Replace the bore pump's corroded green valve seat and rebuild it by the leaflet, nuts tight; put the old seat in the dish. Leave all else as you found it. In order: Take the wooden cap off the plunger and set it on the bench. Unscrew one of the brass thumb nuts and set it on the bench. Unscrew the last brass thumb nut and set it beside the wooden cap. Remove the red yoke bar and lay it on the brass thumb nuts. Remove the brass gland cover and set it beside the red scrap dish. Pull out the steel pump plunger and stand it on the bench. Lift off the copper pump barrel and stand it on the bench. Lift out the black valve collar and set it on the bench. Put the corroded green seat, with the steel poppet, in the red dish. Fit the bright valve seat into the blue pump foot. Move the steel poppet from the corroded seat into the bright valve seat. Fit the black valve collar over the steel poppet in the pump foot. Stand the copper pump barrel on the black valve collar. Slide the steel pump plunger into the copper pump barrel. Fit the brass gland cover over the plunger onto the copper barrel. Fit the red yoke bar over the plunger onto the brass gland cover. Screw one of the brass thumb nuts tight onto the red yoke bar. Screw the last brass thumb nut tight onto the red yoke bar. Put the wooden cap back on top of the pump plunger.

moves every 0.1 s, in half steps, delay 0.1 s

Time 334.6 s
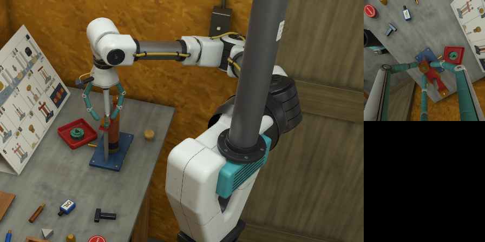C541 R464768551500600500460500592038t500475699i522513700m477513700e554710562

R500496498500352500500e505478507
R501498496500352500500
R500498498500352500500
R500498498500352500500
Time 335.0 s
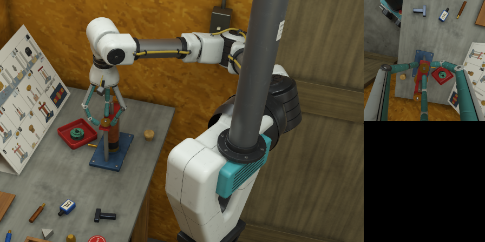C541 R464768550500600500405500532038t500475699i522513700m477513700e554707563

R500496498500352500500
R501498496500352500500e505484505
R501498496502354500500
R501498496500354500500
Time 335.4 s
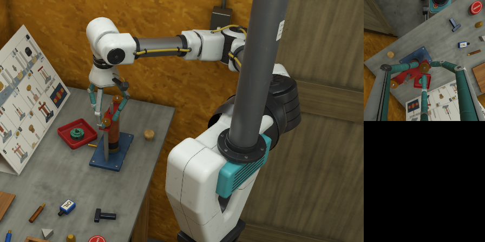C541 R464768551500600500413500451038t500475699i522513700m477513700e555705564

R501498496500354500500
R501496496500352500500e503482505
R500496498500352500500
R501498496500352500500
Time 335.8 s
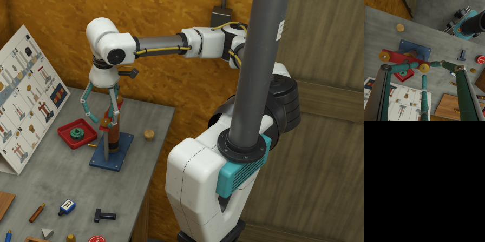C541 R464768551500600500477500403038t500475699i522513700m477513700e555702564

R500498498500352500500
R500498498500352500500
R500500498500354500500
R501502496500354500500e506488503
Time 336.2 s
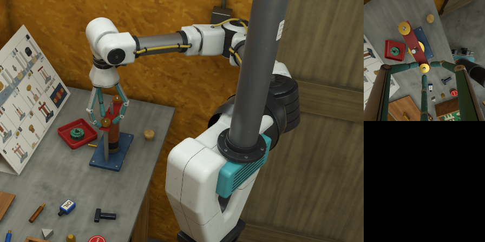C541 R464768551500600500557500418038t500475699i522513700m477513700e555700565

R501508496500354500500
R501510496500352502500
R501510496500378502500
R500506498500422500500
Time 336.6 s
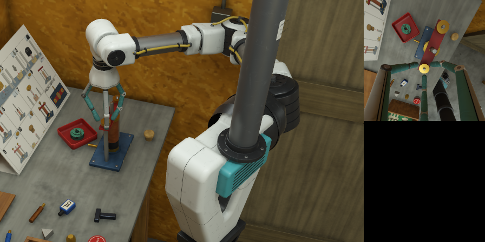C541 R464770550500600500600500494038t500475699i522513700m477513700e555699565

R500500498500462500500
hold
hold
hold
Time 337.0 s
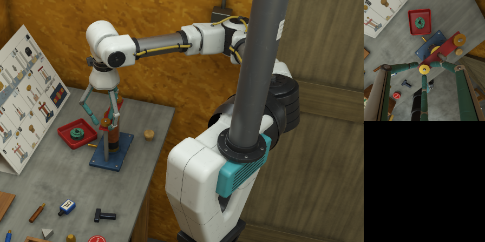C541 R464770551500600500599500511038t500475699i522513700m477513700e555699565

R501498496500502500500t500502501i497498500m503499500
R501498496502504500500t500504501i495497500m505497500
R501498496502510500500t500505500
R501498496500518500500t500506500i495497500m505497500
